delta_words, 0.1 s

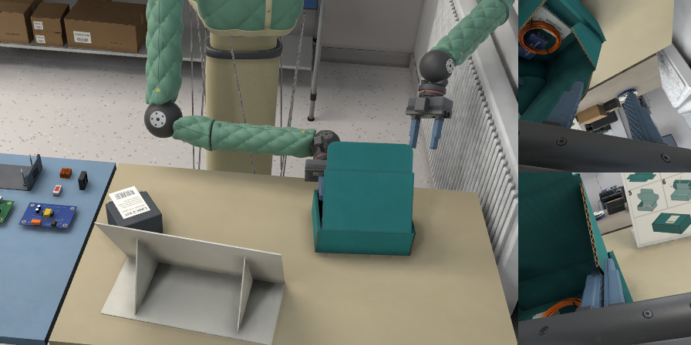R 224 1183 1368, -10 8 -99, -99 7 10, 2. L 470 1020 1396, -15 72 -68, 65 -44 -62, 54. Base. Camera 2147, 3 63 78, 100 -4 0

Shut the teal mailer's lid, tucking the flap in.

R right 0 tipaway 0 close 2 L left 10 up 12 near 7 tipaway 3 cw 6 tipright 6 open 33 B500500500
